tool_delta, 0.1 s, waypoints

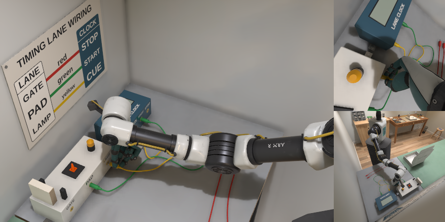R -148 1008 841, -30 87 -39, 53 50 68, 5, tips 13 36 124, 24 55 126, 6 57 125, -10 42 56, -22 42 51. Base. Camera 1052, 0 68 73, 100 -1 0

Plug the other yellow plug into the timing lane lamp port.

R507496500500500500495t504522492i497487494m500489495r501499501l500500500 B500500500
